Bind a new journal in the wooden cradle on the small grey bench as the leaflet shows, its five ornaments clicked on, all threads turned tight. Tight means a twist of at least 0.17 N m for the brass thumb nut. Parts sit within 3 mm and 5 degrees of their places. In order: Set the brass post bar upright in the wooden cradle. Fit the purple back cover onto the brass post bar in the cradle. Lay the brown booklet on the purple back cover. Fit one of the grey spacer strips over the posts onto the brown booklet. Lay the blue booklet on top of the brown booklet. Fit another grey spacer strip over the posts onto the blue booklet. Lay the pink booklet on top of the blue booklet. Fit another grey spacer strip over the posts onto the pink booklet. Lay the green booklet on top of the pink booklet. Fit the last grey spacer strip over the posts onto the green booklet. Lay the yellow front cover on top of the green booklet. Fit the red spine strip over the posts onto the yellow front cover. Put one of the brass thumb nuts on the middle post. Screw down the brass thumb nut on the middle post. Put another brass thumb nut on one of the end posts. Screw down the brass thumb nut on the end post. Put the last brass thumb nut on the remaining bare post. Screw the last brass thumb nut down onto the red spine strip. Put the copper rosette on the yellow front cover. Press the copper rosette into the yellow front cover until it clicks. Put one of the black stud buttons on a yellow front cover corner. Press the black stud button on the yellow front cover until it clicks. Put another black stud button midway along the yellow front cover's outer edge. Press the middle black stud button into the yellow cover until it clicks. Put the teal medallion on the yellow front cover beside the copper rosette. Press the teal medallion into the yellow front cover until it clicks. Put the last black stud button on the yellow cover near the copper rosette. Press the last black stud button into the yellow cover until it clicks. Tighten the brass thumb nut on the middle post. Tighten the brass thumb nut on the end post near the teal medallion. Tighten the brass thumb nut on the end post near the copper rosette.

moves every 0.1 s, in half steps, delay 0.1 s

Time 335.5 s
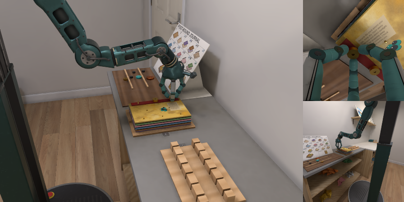C529 R521637506500600500420500440026t500478652i518510652m481511652e443579480

R502500501500384500500i504502500
R504500502500378500500t500504500i497498500m503498500
R504498502501376498500t500504500i497498500
R502498501501376498500t500505500
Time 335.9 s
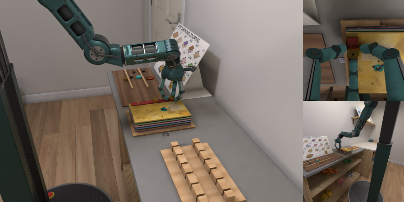C529 R521637507500600500481500402029t500477652i520511652m480512652e451575479

R502500501500376500500t500504500i496498500m503498500
R499498502499394502500t500501500i499500500m500500501
R499498502502440501500t500505498i494496497m506496497
R500500500502498501500t500510495i487493493m513492493
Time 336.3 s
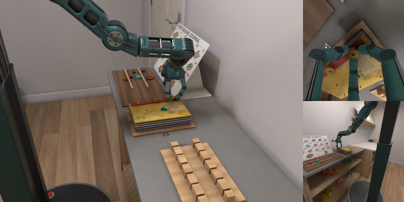C529 R521637507500600500557500418023t500481652i517510652m482510653e467563482

R501500498500562500500t500512494i484491491m517490490
R501498498498604499500t500510495i487492493m514492492
R499498497500622500500t500510495i487492493m515491492
R499498497500626500500t500512494i485491491m517490490
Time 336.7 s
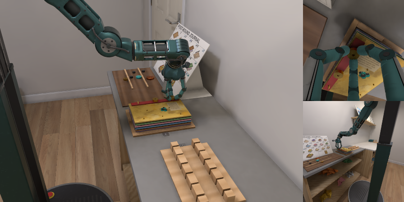C529 R521637507500600499514499401018t500483651i515508651m484509651e461568480

R499498497500626500500
R498498499501622498500t500507497i491495495m510494495
R498498499501616498500t500501499i498499499m502499499
R498498499499604497500t500499500i501500500m499500500
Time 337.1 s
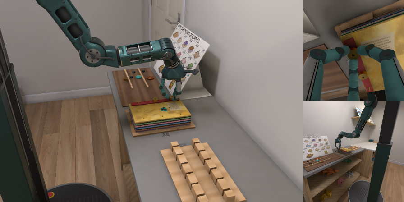C529 R521637507499600500433499426019t500483651i515509651m484509651e447577480

R500498500499566497500t500499500i501501500m499501500
R500498500499520497500t500498500i502501500m498501500
R500500500498462499500t500497500i502501500
R500502500498418499500t500497500i503502500m497502500
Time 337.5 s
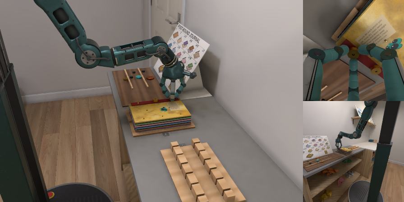C529 R521637507500600500411500454024t500480651i517510651m482511652e442579481

R501500498500392500500t500498500i502501500m498501500
R502500501500382500500t500499501i501501501m500500501
R502498501500378500500t500503501i498499501m503498501
R502500501502376501500
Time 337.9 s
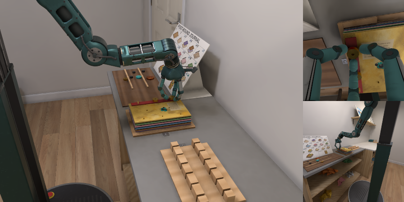C529 R521637507500600499469499405029t500478652i519511652m480512652e449576479

R502498501502374501500t500504500i496498500m505497500
R502498501500376500500t500501499i499499499m502499498
R499498502500412500500t500505498i494497497m507496496
Rt500510495i487493493m513492492
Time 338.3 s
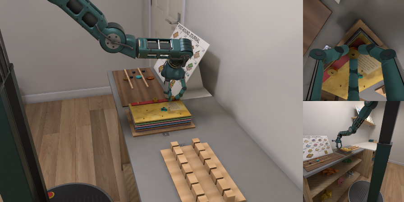C529 R521637507501600500552500415022t500480652i517510652m483510652e465565481

R500500500500526500500t500513494i484491491m517490491
R501500498500582500500t500510495i487492493m515491492
R501498498500614500500t500510495
R499498497500624500500t500511494i486492492m516490491
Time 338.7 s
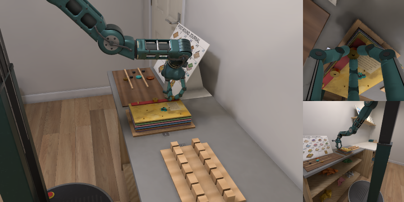C529 R521637507500600500526500403018t500483651i515509651m484509651e464566481

R499500497500624500500t500512494
R498500499501624498500t500511495i487492493m515491492
R498498499499620497500t500505498i494496497m507496497
R498498499499614497500t500499500i501500500m499500500
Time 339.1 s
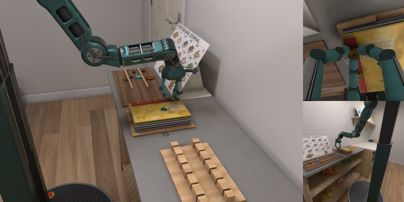C529 R521637507499600500442500418018t500483651i515509651m484509651e448577479

R500498500501590498500t500499500
R500498500501548498500t500498500i501501500m499501500
R500500500t500498500i501501500m499501500
Rt500496500i503502500m497502500
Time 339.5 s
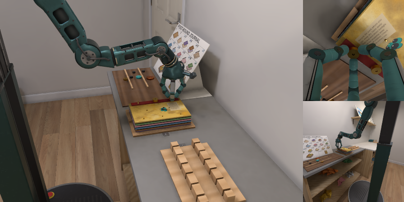C529 R521637507500600501409500458023t500480652i517510652m482510652e442579481

Rt500497500
hold
Rt500498500i502501500m498501500
R500500500498480499500i502501500m498501500
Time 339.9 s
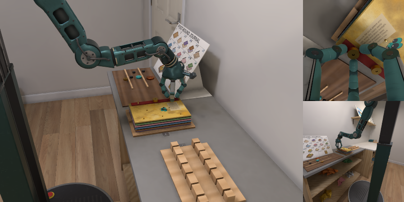C529 R521637507500600501410500457029t500477652i520511652m480512652e442579481

R500500500498442499500t500498501i502501501
R501500498499408502500
R503500499500388500500i501501501
R504500500500378500500t500503500i498499500m502499500
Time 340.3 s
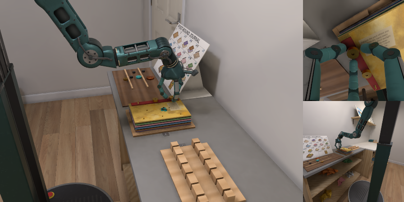C529 R521637507499600499438499422034t500475652i522513652m478513652e445578480

R502500501502376501500t500505500i496498500m504498500
R501498503502376501500t500505500i496497500
R502498501502376501500t500505500i496498500m504498500
R501498503500386500500t500504500i496498500m504498500
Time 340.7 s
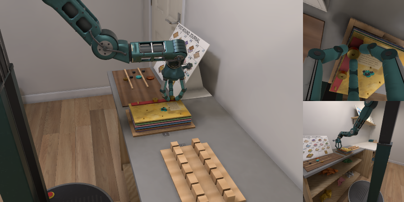C529 R521637507500600500521500402026t500480652i518511652m481511652e458570480

R499498502502430501500t500501500i499500500m501500500
R498500499500486500500t500505497i494497497m505497497
R501500498500550500500t500509495i488493493m512493493
R501500498500598500500t500507496i491495495m509495495
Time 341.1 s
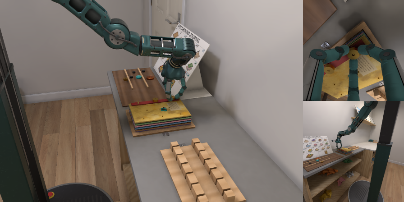C529 R521637507500600500554500416020t500482652i516509652m483510652e468562482

R499498497500620500500t500508497i490494495m511494495
R499498497500624500500t500509496i489494494m512493494
R498498499500624500500t500511495i487493493m514492493
R498498499499624497500t500508496i490494495m510494495
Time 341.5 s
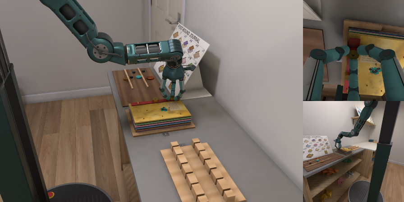C529 R521637507499600500474499404019t500482652i515509651m484509651e454573479

R498498499499618497500t500502499i497498499m503498499
R498498499499610497500t500499500i501500500m499500500
R500498500501574498500t500498500i501501500m499501500
R500498500499528497500t500498500i502501500m498501500
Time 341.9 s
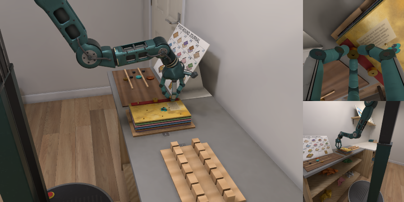C529 R521637507499600500412499452022t500481652i516509652m483510652e443579481

R500500500498472499500t500497500i502501500m498501500
R500502500498426499500t500496500i503502499m497502499
R501500498500396500500i503502500m498501500
R502500501500382500500t500497500i503502500m498501500
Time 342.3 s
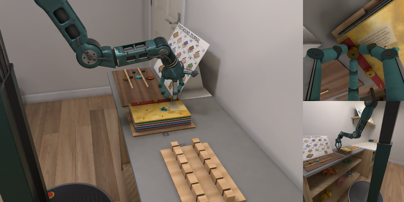C529 R521637507500600500429500430028t500477652i519511651m480511651e443579480

R504498502500378500500t500503501i498499501m502499501
R502500501500376500500
R502500501502376501500m503498501
R502498501502376501500t500504500i496498500m504498500
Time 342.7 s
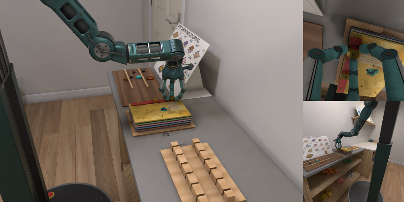C529 R521637507500600499508499400026t500479653i518511652m481511652e456572479

R499496502502402501500t500502499i498499499m502499499
R499498502500450500500t500508497i492495496m508495496
R500500500500512500500t500513494i485492492m515491492
R501500498500572500500i485491492m516491491
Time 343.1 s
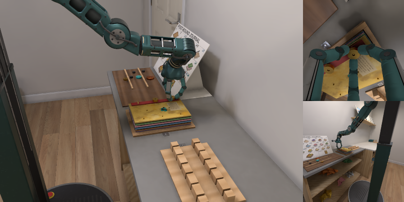C529 R521637507500600500558500419020t500482652i515509651m483510652e469561482

R501500498500610500500t500509496i489494494m513493493
R499498497500624500500i488494494m514492493
R499498497500624500500t500511495i486492493m515491492
R499500497500624500500t500513494i485491492m517490491
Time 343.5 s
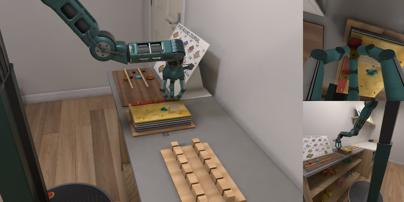C529 R521637507499600500476500403018t500483652i515508651m484509652e453574479

R499500497499622497500t500507497i492496496m509495496
R496498498499616497500t500499500i501500500m501500500
R498498499499598497500m499500500
R500500500501558498500t500499500i501501500m499501500
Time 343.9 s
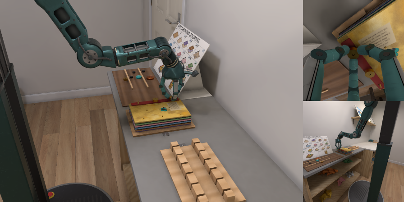C529 R521637507499600500418499443021t500481652i516509652m483510652e444579480

Rt500499500i501501500m498501500
Rt500497499i502501499m498501499
R500500500t500494500i505503500m495503500
hold
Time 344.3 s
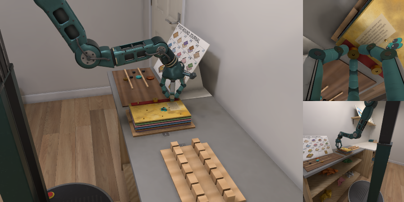C529 R521637507500600501409500458025t500479652i518510651m481511652e442579481

Rm498501501
R500500500500488500500i502501501
R498500499497448501500t500499500
R498500499497412501500t500502501i499500501m502499500
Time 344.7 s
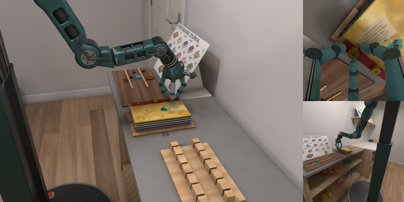C529 R521637507500600500413500451034t500475652i522513652m478513653e442579481

R500500500500390500500t500508500i494496500m505497500
R502500501502386501500t500510500i491495500
R504498502503420499500t500506500i495497500m505497500
Rt500500499i495497500m505497500
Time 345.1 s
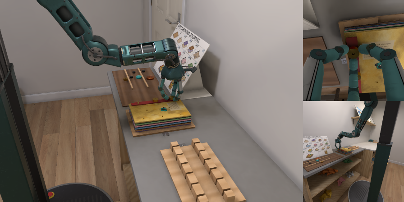C529 R521637507500600499469499405023t500481653i517510653m482510653e449576479

Rt500505497i493496496m506497497
R498500499500506500500t500515493i482490489m517490490
R498500499498544499500t500518491i478487485m521488486
R498500499497590501500t500519491i477486485m522487486
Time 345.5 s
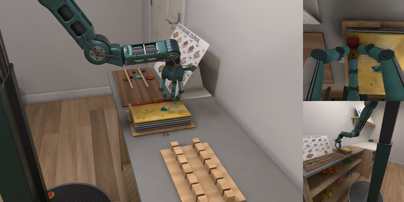C529 R521637507500600500472500404018t500483652i515509652m485509652e452575479

R498498499500612500500t500521488i474485482m525486483
R498498499501612498500t500524486i471483479m528484480
R498498499501584498500t500525485i470482477m529483478
R500498500499542497500t500525486
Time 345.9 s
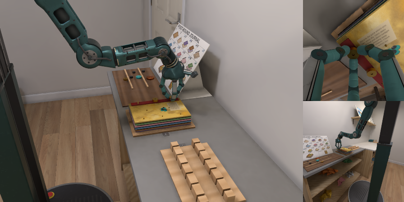C529 R521637507499600500414499449017t500483652i515508652m485509652e443579481

hold
Rt500522488i474484481m526485482
Rt500519490i477486485m523487485
Rt500521489i474485482m525485483
R500496500t500523487i472483479m528484480
R498496499t500518491i478487486m521487486
Ri479487486
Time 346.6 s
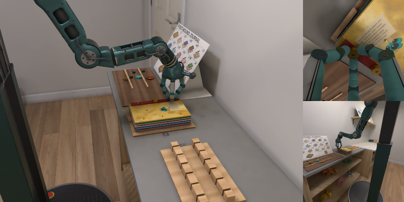C529 R521637507500600499410500457017t500483652i515508652m485509652e441580481

Rt500519490i477486485m522487485
Rt500518491i479487486m521488486
Rt500519490i477486485m522487485
Rt500514493i483489490m517490490
Rt500504498i495497497m505497497
R498494499t500499500i501500500m499500500
Rt500499500m499501500
Rt500499500i501501500m499501500
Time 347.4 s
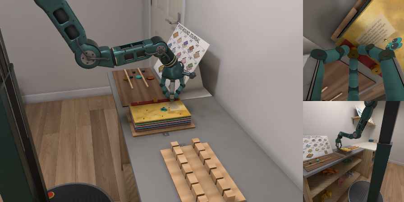C529 R521637507500600499410500457020t500482652i516509653m484509652e441580481

R500500500t500498500i502501500m498501500
Rt500494500i505503500m495503500
Rt500494500i505503500
hold
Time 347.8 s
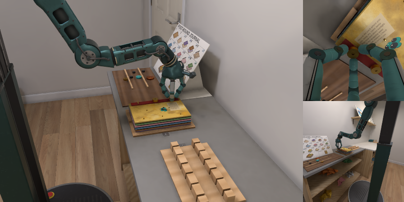C529 R521636507500600499409500457026t500478653i518510653m481511652e441580481

hold
hold
R500502500
hold
R500500500
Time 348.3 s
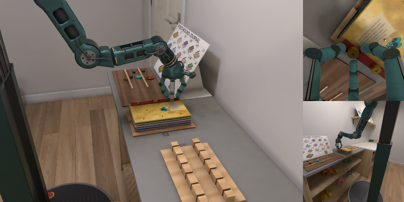C529 R521637507500600499409500457035t500474653i522513653m478513653e441580481

hold
hold
R500500500502474501500
R500500500502432501500
R500500500502400501500t500505500i496498500m504498500
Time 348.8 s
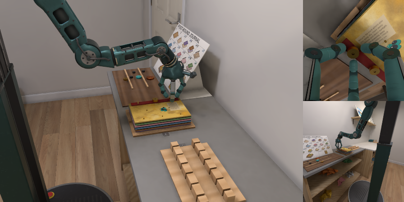C529 R521637507500600500416500446035t500474653i522513653m478513653e442579481

R502500501502386501500t500511500i491495500m509495500
R504500502503396499500t500506498i492496497m508496497
R504500502503440499500t500501500i499499500m501499500
R500500500t500504498i495497497m504497498
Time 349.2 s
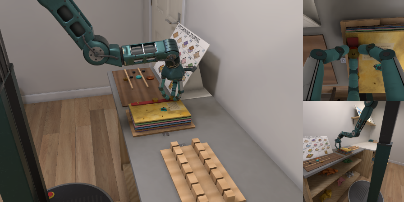C529 R521637507500600501473500404021t500481652i517510652m484509652e450575479

Rt500517493i480488489m519489490
R500498500498520499500t500524488i471483481m528484481
R498500499498564499500
R499498497500600500500t500523486i470483478m530483478
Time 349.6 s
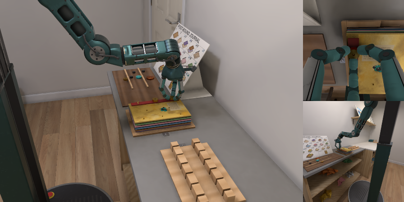C529 R521637507500600500466500406017t500484652i515508651m485509652e451575479

R496498498500612500500t500525485i469482476m533481475
R498498499500606500500t500528483i466481473m535480472
R498498499501568498500
Rt500527483
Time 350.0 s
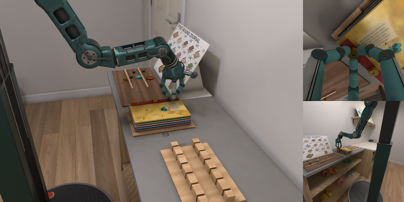C529 R521637507499600501412500453017t500484651i514508651m485509651e443579481

Ri467481474m534481473
hold
Rt500520488i474486482m527485482
Rt500507497i491495496m510494496
Rt500499500i501500500m500500501
Rt500499500m499500500
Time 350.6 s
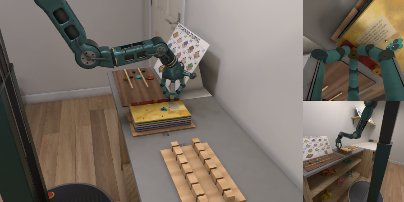C529 R521637507500600501410500457018t500483652i515509652m484509652e441580481

Rt500499499i501500499m499501499
Rt500499499i501501499m498501499
Rt500495500i504503500m495503500
R500498500t500493500i506503500m495503500
Rt500494501i504503501
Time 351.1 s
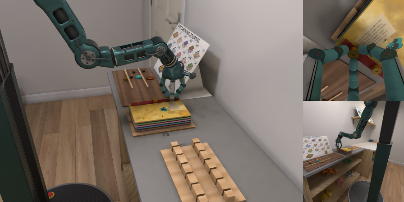C529 R521637507500600501410500457025t500480651i518510651m481511652e441580481

Rt500497501
hold
hold
R499500502499458502500
R499500502497416501500t500502500i499500500
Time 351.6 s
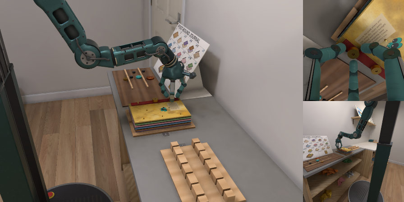C529 R521637507500600501410500457035t500474653i522513652m477513652e441580481

R502500501498390499500t500507500i494497500m505497501
R503500499500384500500t500511500i491495500m509495501
R503500499502412501500t500506500i496497500m509495500
R502500501502458501500t500503500i495497500
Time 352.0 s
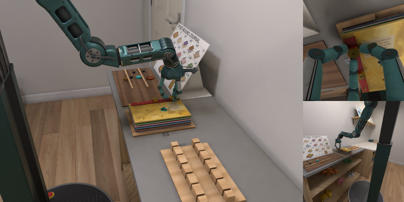C529 R521637507499600499458499409025t500480653i518510653m481511653e449576479

Rt500508496i490494495m509495495
R498500499500502500500t500516492i481489489m519489489
R498500499500538500500t500517491i480488487m521488487
R499500497500584500500m520489488
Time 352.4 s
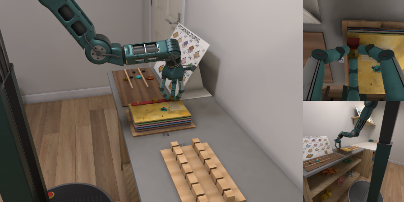C529 R521637507500600500475500403019t500483652i515509653m484509653e452575479

R498498499498610499500t500517491i479488486m522487486
R496498498498612499500t500519490i477487485m524486484
R498498499501592498500t500521489i475485483m526485482
R498498499502552496500
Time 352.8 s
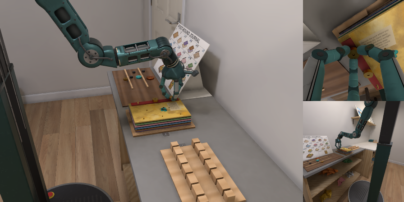C529 R521637507499600499421498439018t500484652i515508652m484509652e444579481

hold
Rt500520489
hold
Rt500511495i486492492m515491492
Rt500501500i499499500m502499500
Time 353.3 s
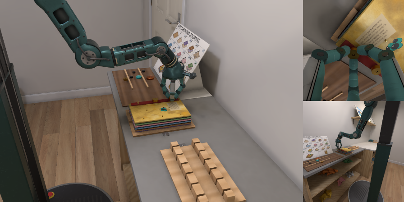C529 R521637507500600500409500458017t500484652i514508652m484509652e442579481

Rt500499500i501500500m499500500
Rt500499500i501501500m499501500
R499498502499500502500t500499499i501501499m499501499
Rt500498499i502501499m498501499
